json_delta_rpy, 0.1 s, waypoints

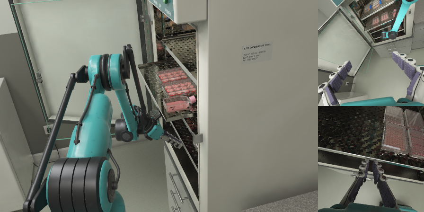R 598 -529 -2, 0 -70 -72, -100 0 0, 13. L 556 100 500, 36 -78 -52, -92 -22 -31, 116. Camera -443 -240 815, 85 -18 -50, -25 -97 -7

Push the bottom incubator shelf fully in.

{"right": {"position": {"x": -0.4, "y": 22.9, "z": 9.1}, "rotation": {"roll": -0.3, "pitch": 0.0, "yaw": 0.2}, "grip": 0.27}, "left": {"position": {"x": 0.0, "y": -2.6, "z": 0.2}, "rotation": {"roll": 0.0, "pitch": -0.1, "yaw": 0.0}}}
